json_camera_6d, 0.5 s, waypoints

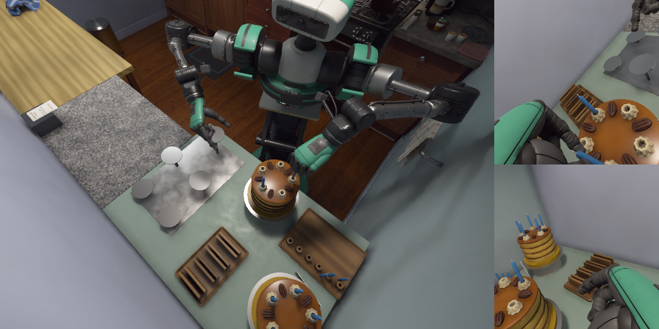R -88 -97 756, 69 58 43, -35 79 -50, 60, tips 15 -5 124, 15 98 125, 6 44 74, -10 40 66, -22 39 60. L 152 10 676, -6 51 86, 86 -41 30, 0, tips 15 -37 124, 16 -56 125, 6 -44 66, -10 -42 58, -21 -41 53. Base. Camera 887, 1 -50 -87
{"right": {"position": [-0.088, -0.097, 0.756], "rotation": [0.630, -0.191, -0.753, -0.353, 0.794, -0.496], "gripper": 0.060, "thumb": [0.015, -0.005, 0.124], "index": [0.015, 0.098, 0.125], "middle": [0.006, 0.044, 0.074], "ring": [-0.010, 0.040, 0.066], "little": [-0.022, 0.039, 0.060]}, "left": {"position": [0.152, 0.010, 0.676], "rotation": [-0.502, -0.758, 0.417, 0.863, -0.407, 0.299], "gripper": 0.000, "thumb": [0.015, -0.037, 0.124], "index": [0.016, -0.056, 0.125], "middle": [0.006, -0.044, 0.066], "ring": [-0.010, -0.042, 0.058], "little": [-0.021, -0.041, 0.053]}, "base": [0.000, 0.000, 0.000]}

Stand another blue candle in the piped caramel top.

{"right": {"position": [-0.088, -0.097, 0.756], "rotation": [0.630, -0.191, -0.753, -0.353, 0.794, -0.496], "gripper": 0.061, "thumb": [0.015, -0.004, 0.124], "index": [0.015, 0.098, 0.125], "middle": [0.006, 0.044, 0.073], "ring": [-0.010, 0.040, 0.065], "little": [-0.022, 0.039, 0.060]}, "left": {"position": [0.153, 0.017, 0.688], "rotation": [-0.502, -0.757, 0.419, 0.863, -0.409, 0.296], "gripper": 0.000, "thumb": [0.017, -0.044, 0.123], "index": [0.017, -0.051, 0.124], "middle": [0.006, -0.044, 0.065], "ring": [-0.010, -0.042, 0.058], "little": [-0.021, -0.041, 0.053]}, "base": [0.000, 0.000, 0.001]}
